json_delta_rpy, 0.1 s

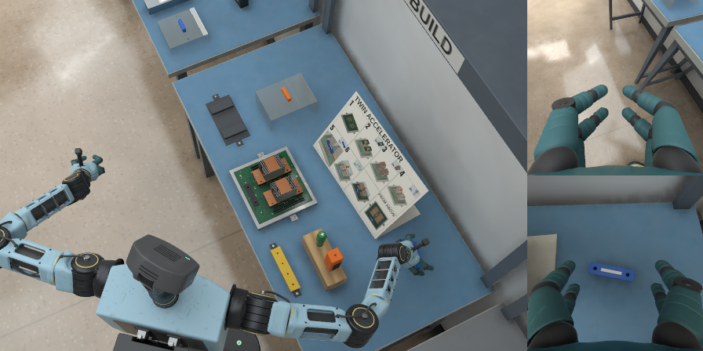R 454 -684 916, 36 -48 -81, -80 -60 0, 106, tips 19 -61 131, 19 61 131, -19 61 131, -19 -61 131. L 498 456 1009, 67 23 -71, 33 -94 1, 19, tips 19 17 131, 19 -18 131, -19 -17 131, -19 18 131. Base. Camera -243 -334 2907, 40 10 -91, 22 -97 -1

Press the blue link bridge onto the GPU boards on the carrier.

{"right": {"position": {"x": 4.2, "y": -3.9, "z": -3.8}, "rotation": {"roll": -1.0, "pitch": -0.3, "yaw": -2.5}}}
